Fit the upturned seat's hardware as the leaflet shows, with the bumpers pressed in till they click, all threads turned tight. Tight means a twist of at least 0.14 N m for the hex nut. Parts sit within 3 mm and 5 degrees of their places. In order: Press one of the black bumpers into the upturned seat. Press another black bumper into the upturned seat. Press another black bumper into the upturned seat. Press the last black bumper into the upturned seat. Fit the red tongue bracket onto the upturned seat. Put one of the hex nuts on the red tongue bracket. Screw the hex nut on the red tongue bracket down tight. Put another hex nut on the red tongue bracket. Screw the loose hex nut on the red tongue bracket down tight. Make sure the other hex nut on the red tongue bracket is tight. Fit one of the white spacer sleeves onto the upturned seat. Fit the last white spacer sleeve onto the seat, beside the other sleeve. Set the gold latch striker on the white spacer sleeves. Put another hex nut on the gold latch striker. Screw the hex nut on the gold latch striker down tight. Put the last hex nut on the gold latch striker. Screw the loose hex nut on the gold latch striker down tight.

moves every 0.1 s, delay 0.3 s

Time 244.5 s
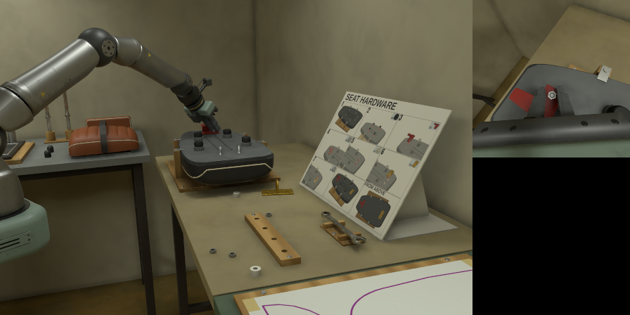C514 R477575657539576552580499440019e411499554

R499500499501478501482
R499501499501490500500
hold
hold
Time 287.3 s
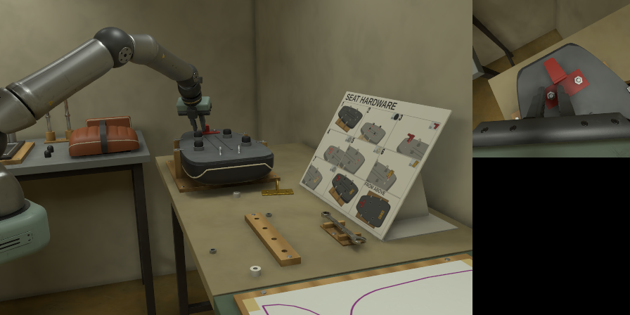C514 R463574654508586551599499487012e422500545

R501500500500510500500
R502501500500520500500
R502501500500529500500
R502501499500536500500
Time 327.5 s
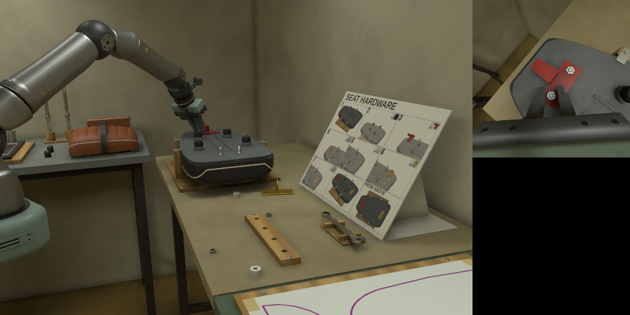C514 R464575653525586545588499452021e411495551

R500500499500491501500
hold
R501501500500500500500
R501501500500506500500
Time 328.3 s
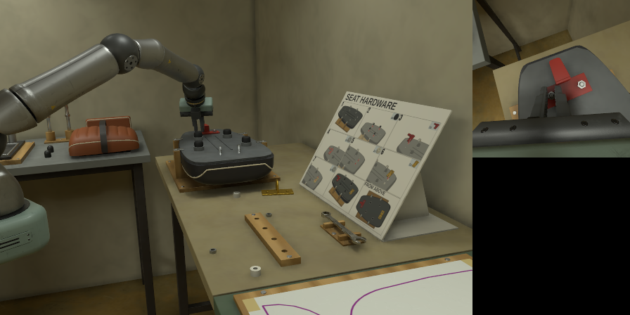C514 R463574654502586552600500496012e425502544

R503502499500543500500
R502501499500539500500
R501501499500531500500
R501501499500521500510
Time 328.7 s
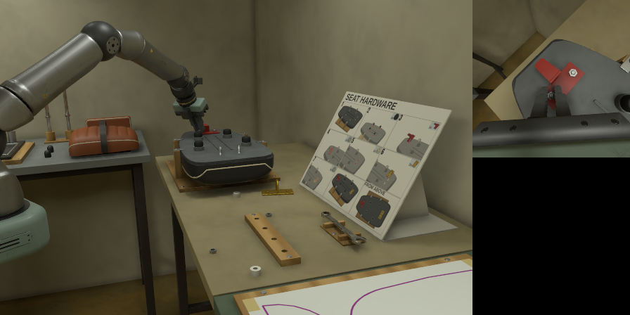C514 R464574653527586544585500447012e410494551

R500501500500509500509
R500500501500502500500
hold
R500500500500494500500
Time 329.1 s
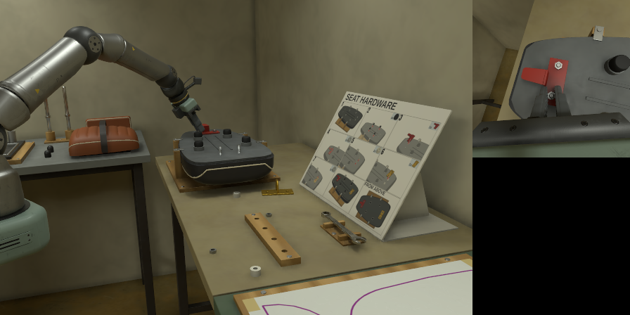C514 R465574653545586526551500414022e397498562

R499501500500484500500
R499501501500473500500
R498501502500464500500
R498500502500458501500
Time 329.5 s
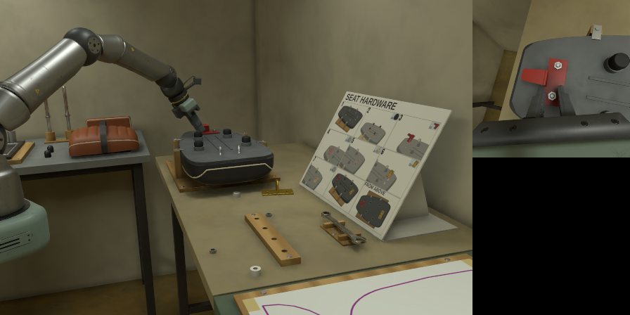C514 R465575653544586527553500415021e397498561

R497499501500457501500
R499499501500461500500
R498500501501468500500
R499500500501479501479
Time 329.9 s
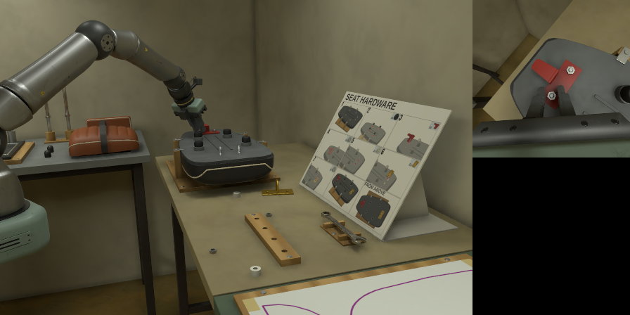C514 R464575654525586545588499452021e411495551

R500499499500491501500
R501499500500498500500
hold
R501499500500506500500e499496499
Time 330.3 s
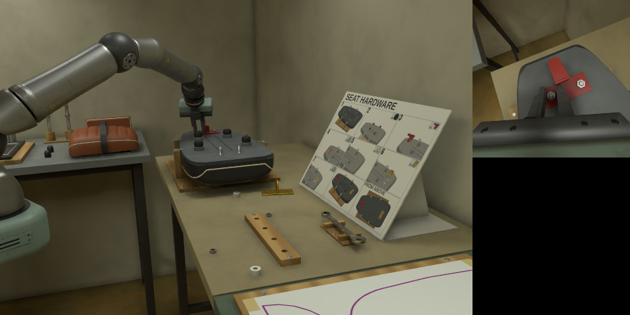C514 R463575654501586552600500498012e425503544

R502499500500516500500
R502500500500527499500
R502500499500536499500
R503501499500541500500
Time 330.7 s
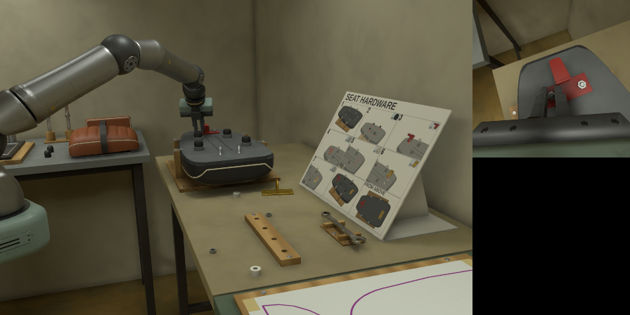C514 R463575654502586551600500496012e425503544

R503501498500543501500
R502500498500539500500
R501499498500531500500
R501499499500521500510
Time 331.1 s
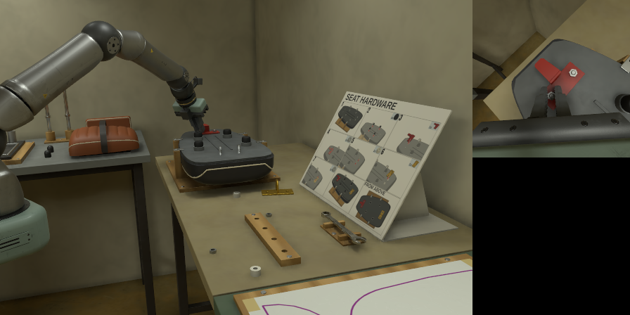C514 R464575654528586544585500447012e410495552

R500499500500509500509
R500499500
hold
R500502500500494500500
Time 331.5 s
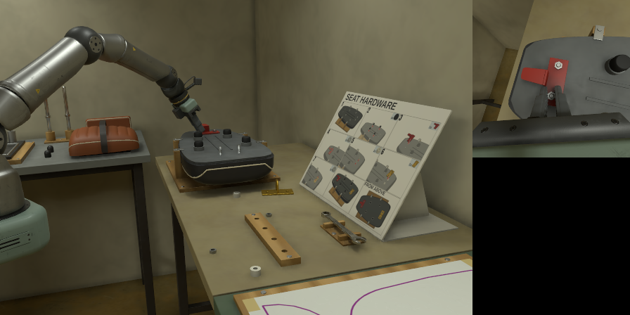C514 R465575653544586526551500414012e397498562

R499501501500484500500
R499500501500473500500
R498501501500464500500
R498501501500459500500
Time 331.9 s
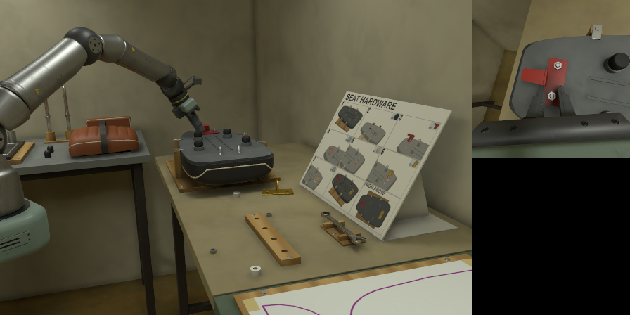C514 R465575653544586527553500415021e398497561

R498500502500457500500
R498499501500460501500
R498499500500468501500
R499499500501479500479
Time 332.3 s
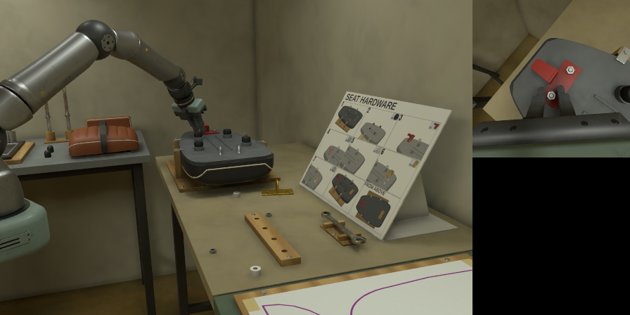C514 R464575653526586545588499452021e411495551

R499500500501490500500
R501500500
hold
R501500500500507500500
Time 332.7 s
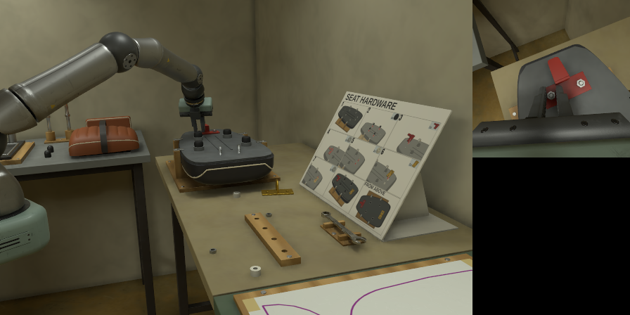C514 R463575654502586551600499498012e425503544

R502501500500517500500
R502501500499527500500
R502502500499536500500
R503502499500541500500
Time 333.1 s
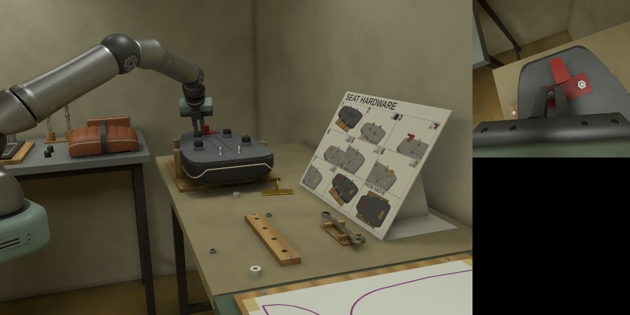C514 R463575654502586552600500496012e425502544

R503502499500543500500
R502501499500539500500e462506526
R501500499500531500500
R501500499500521500510
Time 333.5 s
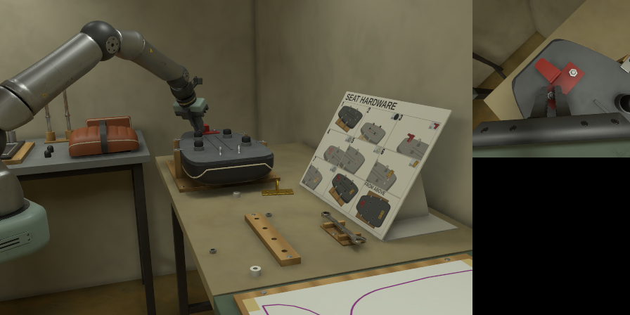C514 R464575653527586544585500447012e410494552

R500500500500509500509
R500500500
hold
R500501501500494500500
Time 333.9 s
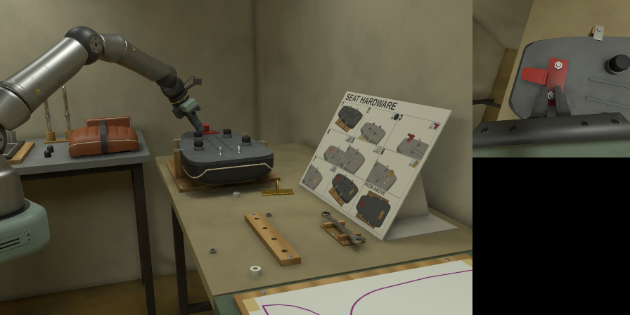C514 R465575653544586526551499414014e397498562

R499501501500484500500
R499500501500473500500
R498500501500464500500
R498501501500459500500
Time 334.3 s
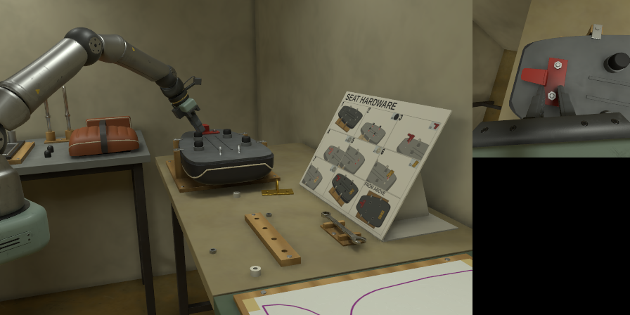C514 R465575653544586527553500415021e398498561

R498500502500457501500
R498499501500460501500
R499499500501468500500
R499499500501479500479
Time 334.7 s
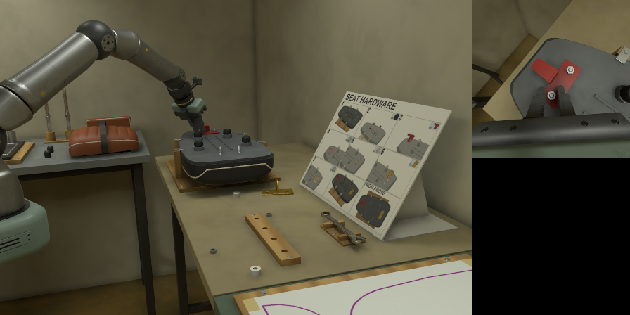C514 R464575654526586544587499452021e411495551

R500500500500491501500
R501500500500498500500
hold
R501501500500506500500
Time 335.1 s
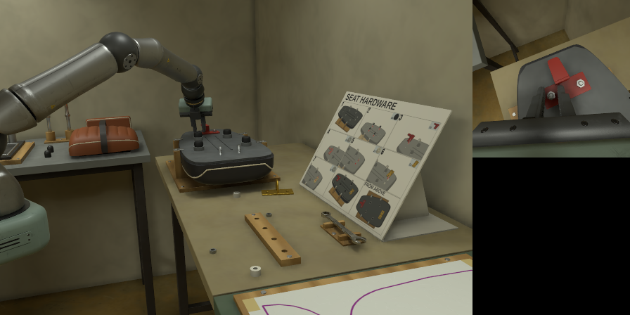C514 R463575654502586552600499498012e425503544

R502501500500516500500
R502501500500527500500
R502502500499536500500
R503502499499541500500
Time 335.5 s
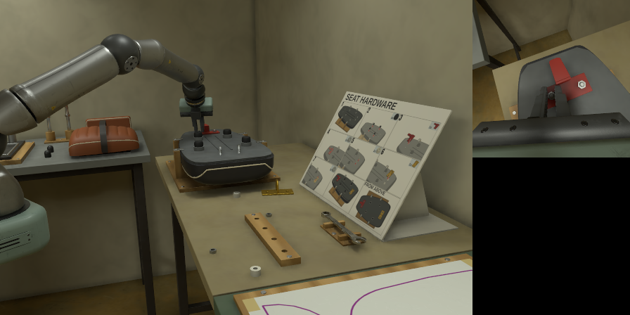C514 R463575654502586552600500496012e425503544

R503502498500543500500
R502501498500539500500
R501501499500531500500
R501500499500521500500
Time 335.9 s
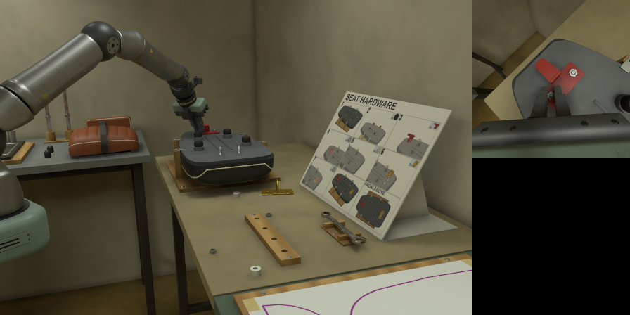C514 R464575654527586543585500448012e410495552

hold
R500500500500502500500
hold
hold
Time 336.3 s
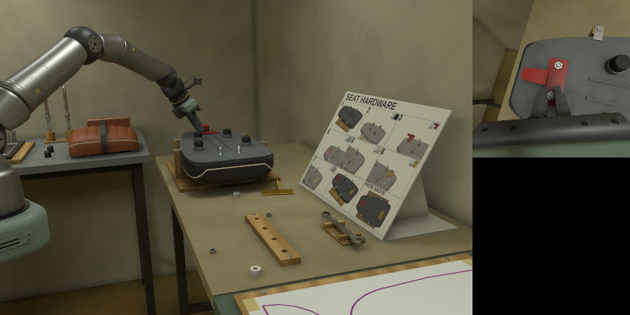C514 R465575653544586526551500414012e397498562

R500500500500500500510
R500500500500500500509
hold
hold
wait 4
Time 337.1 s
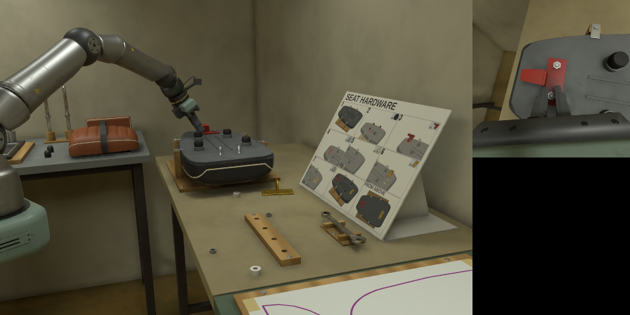C514 R465575653545586525549500413012e396498562

R500501501500494500500
R499501501500484500500
R499500501500473500500
R499500501500463500500
